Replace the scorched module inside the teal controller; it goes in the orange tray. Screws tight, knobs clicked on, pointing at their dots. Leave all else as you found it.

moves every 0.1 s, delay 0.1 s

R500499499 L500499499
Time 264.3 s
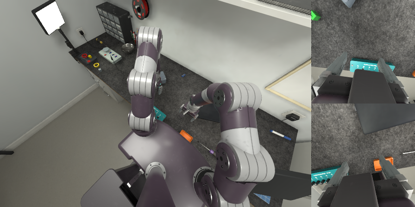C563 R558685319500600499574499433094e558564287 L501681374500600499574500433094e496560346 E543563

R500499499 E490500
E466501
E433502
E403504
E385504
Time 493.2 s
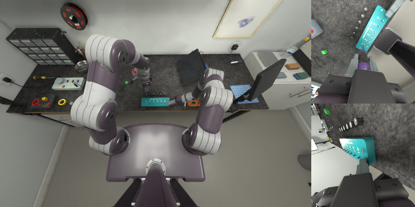C564 R528705348419559498559581502000e571603335 L489658356499600500551501414030e472551311 E500564

L547500501500453499500
L547500501500452498500
L547500501500452498500
L547500501500452499500
L547500502501452499500
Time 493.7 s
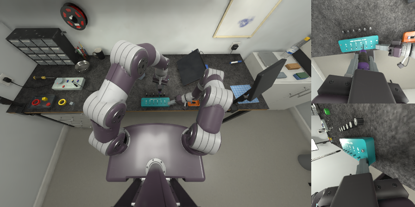C564 R528705348419559498559581502000e571603335 L515658357499600500599501489030e485557313 E500564

L545501501501455499500
L534504501500466499500
L520506500500479498500
L508504500501490498500
L502501500
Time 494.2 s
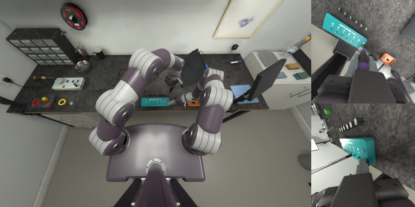C564 R527705348419559498559581502000e571603335 L530660357500600500591500542030e494563314 E500564

L500500500500500500500
hold
hold
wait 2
L499506498500498500500
L498512497500496500500
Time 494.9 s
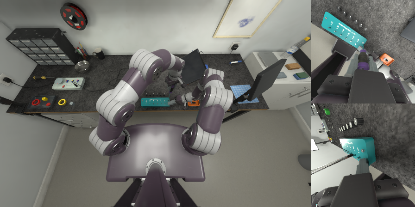C564 R528705348419559498559581502000e571603335 L530661357500600500591500542030e494564314 E500564

L498512498
L499508500
L500505500
L500503500
L499502500
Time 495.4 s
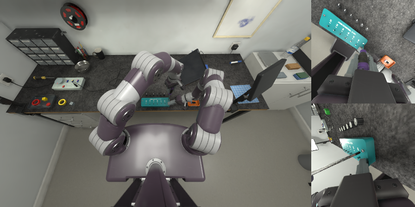C564 R528705348419559498559581502000e571603335 L530666357500600500589500545030e495566315 E500564

L499502500
L499504500
L500505500500504500500
L499504499500524500500
L499503499500545500500
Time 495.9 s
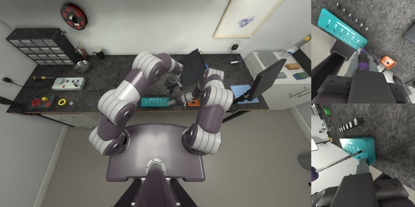C564 R528705348419559498559581502000e571603335 L530668357500600500592500538030e495567316 E500564

L498503500499554500500
L498503501499556500500
L499503500500556501500
L499503500500556501500
L499503501500557500500
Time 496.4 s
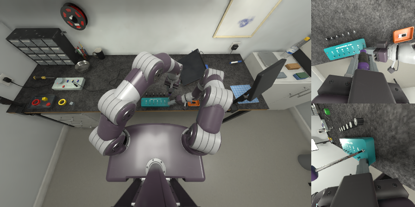C564 R528705348419559498559581502000e571603335 L530668357500600500580500440030e495567316 E500564

L499503501500556500500
L499503500501556500500
L499503500501557500500
L500503501501556500500
L500503501501556500500
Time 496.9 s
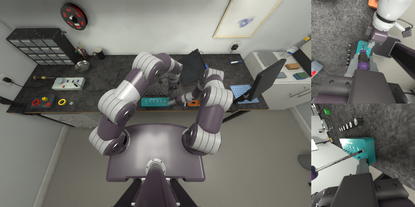C564 R528705348419559498559581502000e571603336 L530668358500600499486499401030e495568316 E500564

L500503501501557500500
L500503500501557500500
L501503500501556500500
L500503500500556500500
L500503499500556500500
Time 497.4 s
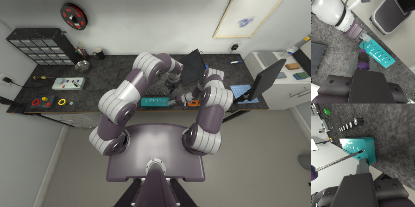C564 R528705348419559498559581502000e571603335 L530668358499600500406499466030e495568316 E500564

L500503499500552500500
L500503499500533500500
hold
hold
hold
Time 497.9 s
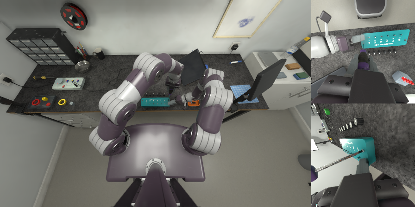C564 R528705348419559498559581502000e571603335 L530668358499600500403499526030e496568316 E500564

L499499500500499499500
L499496500500493499500
L499496500500474500500
L499497500500454500500
L499499500499446500500
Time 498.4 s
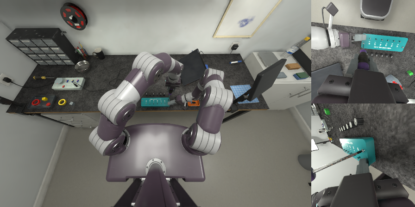C564 R528705348419559498559581502000e571603335 L530667358500600500401500487030e495567315 E500564

L499500500499445500500
L499500500500446500500
L499499499500445500500
L499499499500445500500
L498499499500445500500
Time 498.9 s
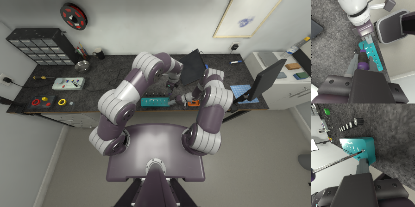C564 R528705348419559498559581502000e571603335 L530667358500600500464500407030e495567316 E500564

L499499499500445500500
L499500499500444500500
L499500499499445500500
L499499499499445500500
L500499499500444500500
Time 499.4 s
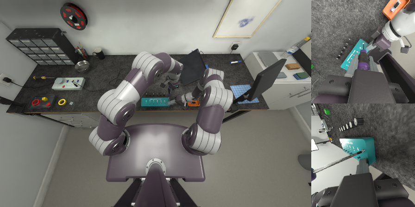C564 R528705348419559498559581502000e571603335 L529667357499600499564500423030e495567315 E500564

L500500499500444500500
L500500499500445499500
L500499500500445499500
L500499500500445500500
L500499500500445500500
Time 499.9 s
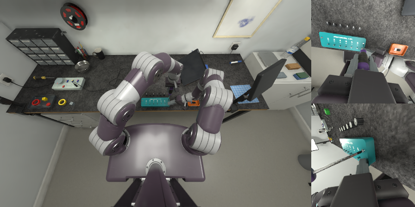C564 R528705348419559498559581502000e571603335 L530667357500600500598500520030e495567315 E500564

L500499500500445500500
L500500500500445500500
L501500500500444500500
L501500500500448500500
L500503500501468500500
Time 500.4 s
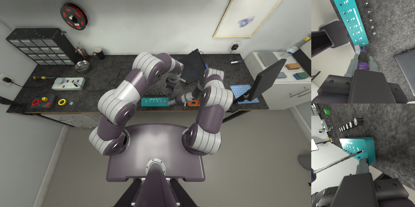C564 R528705348419559498559581502000e571603335 L530667357500600499532501595030e495567315 E500564

L499505500501494500500
L499504499500523500500
L499503499500545500500
L498503500500555500500
L498503500500557500500
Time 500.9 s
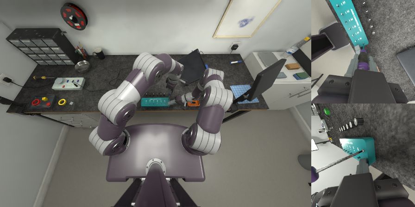C564 R528705348419559498559581502000e571603336 L530668357500600500572500569030e495568316 E500564

L499503500500557500500
L499503500500557500500
L499503500500557500500
L499503500500557500500
L499503500500557500500
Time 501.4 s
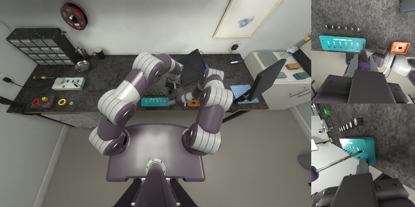C564 R528705348419559498559581502000e571603335 L530668357500600500595500469030e495568316 E500564

L499503500500557500500
L499503500500557500500
L499503501500557500500
L499503501500557500500
L499503500501556500500
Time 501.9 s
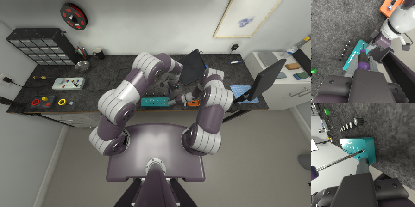C564 R528705348419559498559581502000e571603335 L530668358500600499518499402030e495568316 E500564

L499503500501557500500
L500503501501557501500
L500503501501557501500
L500503500500557500500
L500503500500557500500
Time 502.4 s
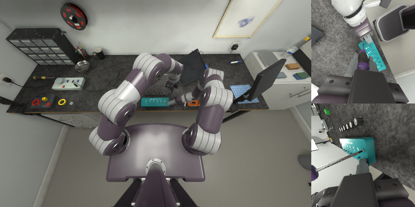C564 R528705348419559498559581502000e571603335 L530668358499600500422499438030e495568316 E500564

L500503500500557499500
L500503499500557499500
L500503499500553500500
L500503499500534500500
hold
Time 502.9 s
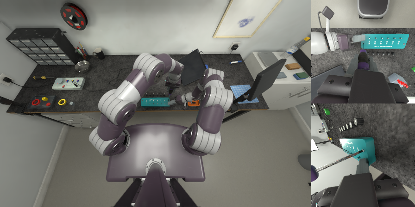C564 R528705348419559498559581502000e571603335 L530668358499600500403499524030e495568316 E500564

hold
hold
L499499500500499499500
L499496500500494499500
L499496500499474500500
L499498500499454500500
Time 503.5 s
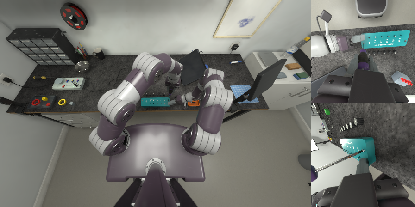C564 R528705348419559498559581502000e571603335 L530667357500600500401500516030e495567315 E500564

L499499500500446500500
L498499500500446500500
L499499499500446500500
L499500499500444500500
L499500500500445500500
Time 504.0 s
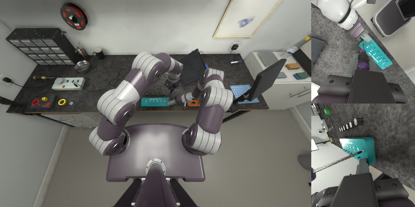C564 R528705348419559498559581502000e571603335 L530667357500600500436500423030e495567315 E500564

L499499500500445500500
L499499499499445500500
L499500499499444500500
L500500499500445500500
L500499499500445500500
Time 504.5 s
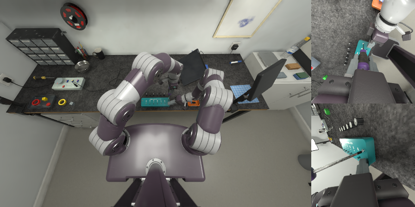C564 R528705348419559498559581502000e571603335 L530667357499600500536500407030e495567315 E500564

L500499499500444500500
L500499499500445499500
L500500499500445499500
L499499500500444500500
L500499500500444500500
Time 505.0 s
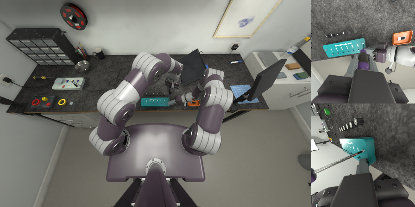C564 R528705348419559498559581502000e571603335 L530667357500600500599500487030e495567315 E500564

L500499500500445500500
L500500500500445500500
L500500500500444499500
L500499500500444499500
L500500500500448500500
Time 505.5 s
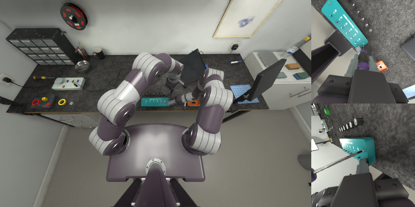C564 R528705348419559498559581502000e571603335 L530667357500600500558500581030e495567315 E500564

L500503500500469500500
L499506500500494500500
L499504500500522500500
L499503499501545500500
L499503499501555500500
